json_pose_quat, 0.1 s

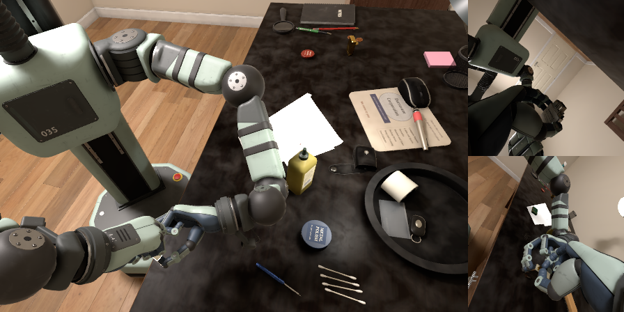R 523 92 162, 0 0 -100, -19 98 0, 0, tips 15 31 90, 16 44 92, 5 38 52, -9 36 47. L 524 99 141, 39 -92 1, 92 39 0, 31, tips 13 -18 104, 21 -61 105, 5 -61 105, -9 -36 47. Camera 739 178 603, -56 22 -80, 47 88 -9
{"right": {"position": [0.523, 0.092, 0.162], "rotation": [0.001, -0.097, 0.995, -0.002], "gripper": 0.000, "thumb": [0.015, 0.031, 0.090], "index": [0.016, 0.044, 0.092], "middle": [0.005, 0.038, 0.052], "ring": [-0.009, 0.036, 0.047]}, "left": {"position": [0.524, 0.099, 0.141], "rotation": [0.591, 0.389, 0.587, -0.394], "gripper": 0.031, "thumb": [0.013, -0.018, 0.104], "index": [0.021, -0.061, 0.105], "middle": [0.005, -0.061, 0.105], "ring": [-0.009, -0.036, 0.047]}}

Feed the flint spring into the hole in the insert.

{"right": {"position": [0.524, 0.090, 0.162], "rotation": [0.000, 0.068, 0.998, -0.003], "thumb": [0.017, 0.040, 0.086], "index": [0.017, 0.037, 0.088]}, "left": {"rotation": [0.592, 0.388, 0.586, -0.394], "gripper": 0.016, "thumb": [0.015, -0.046, 0.095], "index": [0.019, -0.048, 0.102], "middle": [0.005, -0.047, 0.100]}}
